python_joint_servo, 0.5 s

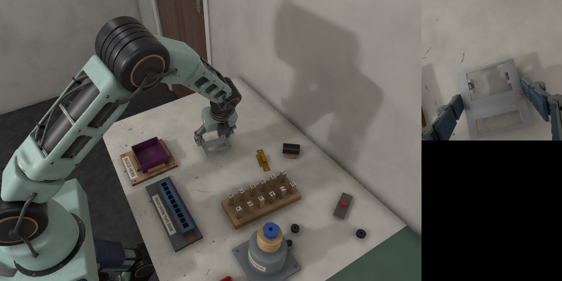R joints -1 47 22 96 12 34 -80, 530 262 50, -1 39 -92, 100 -6 -4, 97. Torso joints 312. Base. Camera 275 -428 779, 23 66 -71, 92 -39 -6
arm.servo_j([-0.022, 0.823, 0.378, 1.671, 0.203, 0.597, -1.395])
arm.gripper.move(0.097)
torso.move(0.312)
base.move(0.000, 0.000, 0.000)

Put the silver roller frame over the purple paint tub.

arm.servo_j([-0.229, 0.729, 0.191, 1.699, 0.266, 0.642, -0.992])
arm.gripper.move(0.093)
